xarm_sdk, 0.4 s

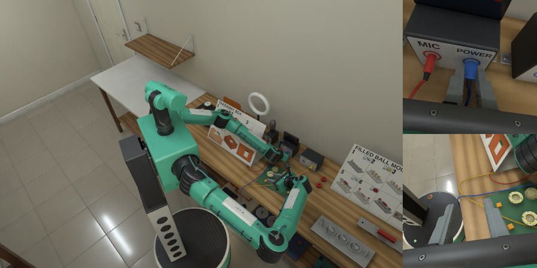R 488 -256 1041, -20 81 -56, 97 23 0, 39. L 756 -42 864, 73 24 -64, 32 -95 0, 16. Base. Camera -69 -954 2247, 21 69 -69, 91 -40 -12
right.set_servo_cartesian([488.2, -256.4, 1041.2, -179.8, -56.2, 103.3])
right.set_gripper_position(299)
left.set_servo_cartesian([756.3, -42.3, 863.9, 179.9, -50.3, 18.6])
left.set_gripper_position(123)
base.move(0.0, 0.0, 0.0)

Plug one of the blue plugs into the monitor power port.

right.set_servo_cartesian([488.0, -256.4, 1041.3, -179.8, -56.2, 103.3])
left.set_servo_cartesian([756.3, -42.5, 864.7, 180.0, -50.3, 18.6])
left.set_gripper_position(0)
base.move(-0.1, 0.0, 0.0)
